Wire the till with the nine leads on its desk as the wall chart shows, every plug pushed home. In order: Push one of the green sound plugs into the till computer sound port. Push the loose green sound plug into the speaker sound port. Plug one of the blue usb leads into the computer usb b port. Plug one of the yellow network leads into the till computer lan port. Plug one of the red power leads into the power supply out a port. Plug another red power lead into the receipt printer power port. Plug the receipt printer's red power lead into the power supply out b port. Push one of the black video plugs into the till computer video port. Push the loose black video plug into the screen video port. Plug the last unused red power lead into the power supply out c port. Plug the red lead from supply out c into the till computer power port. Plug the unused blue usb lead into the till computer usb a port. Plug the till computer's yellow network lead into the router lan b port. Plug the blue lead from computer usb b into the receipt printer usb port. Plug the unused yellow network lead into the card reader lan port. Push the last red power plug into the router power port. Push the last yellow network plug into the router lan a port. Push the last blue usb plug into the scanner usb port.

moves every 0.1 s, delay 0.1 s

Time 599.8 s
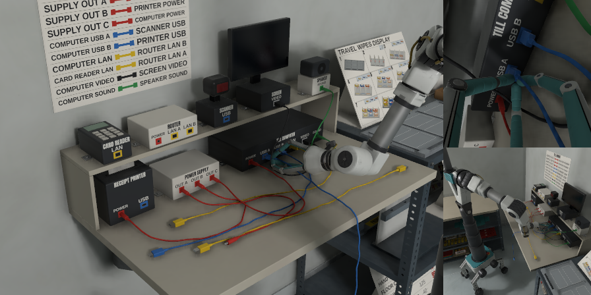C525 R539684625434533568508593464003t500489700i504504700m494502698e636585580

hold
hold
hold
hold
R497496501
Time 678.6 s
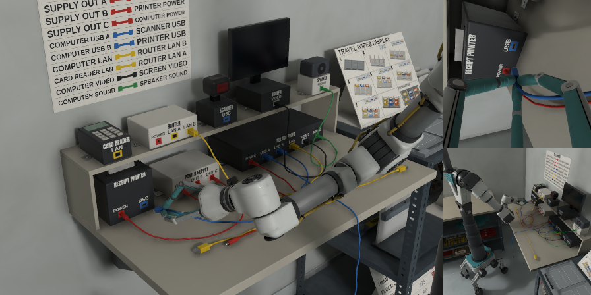C525 R464675537427545552516585449003t500491699i506503700m494503700e595637541

R485513519
R486513517500504500500
R492509510
R497504504
hold
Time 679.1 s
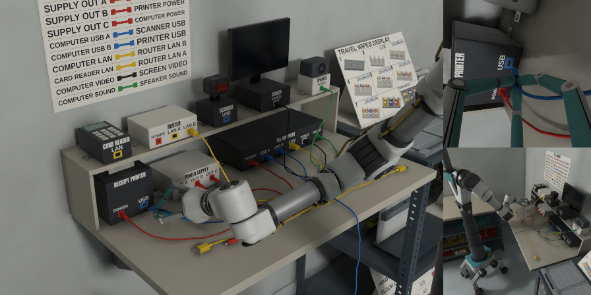C525 R458680546435546561510585448003t500491699i506503700m494503700e588638536

hold
R498501501500501504500
R495502504501501508500
R494504506501502510500
R494504506501502510500
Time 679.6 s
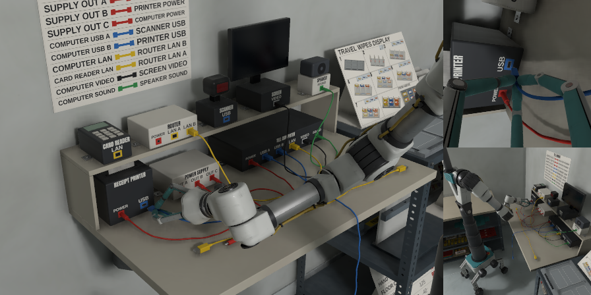C525 R457681547434543561506585448003t500491699i506503700m494503700e588638536

R495504505501502509500
R495503503501501508500
hold
R499500500
hold
